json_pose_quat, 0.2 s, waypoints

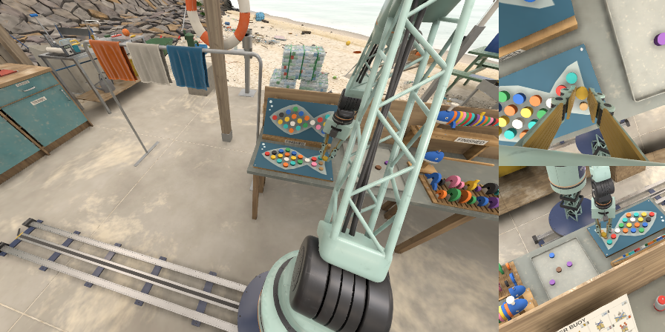R 486 -558 80, 0 -2 -100, -95 -32 1, 30. Base. Camera 51 173 772, 60 -32 -73, -46 -89 0
{"arm": {"position": [0.486, -0.558, 0.080], "rotation": [0.007, 0.814, -0.581, 0.004], "gripper": 0.030}, "base": [0.000, 0.000, 0.000]}

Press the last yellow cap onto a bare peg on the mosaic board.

{"arm": {"position": [0.492, -0.546, 0.067], "rotation": [-0.001, 0.814, -0.581, 0.001], "gripper": 0.000}}
